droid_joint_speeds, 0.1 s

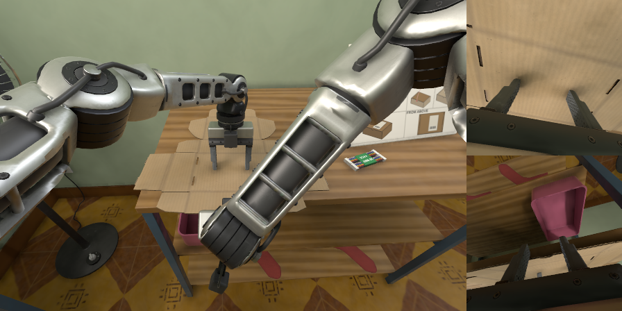R joints 111 -5 -130 122 -126 67 -40, 364 4 1, 58 1 -81, -1 100 1, 52. L joints 94 -6 -123 40 -53 82 39, 523 6 16, -20 0 -98, 0 -100 0, 80. Torso joints 331. Base. Head 0 42. Camera 121 0 411, 74 0 -67, 0 -100 0

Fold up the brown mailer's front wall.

[0.15, 0.05, 0.09, 0.07, 0.05, 0.06, -0.03, 0.53, 0.00, 0.01, 0.00, 0.01, 0.00, -0.01, 0.01, 0.28, 0.000, 0.000, 0.000, 0.00, 0.00, 0.00]
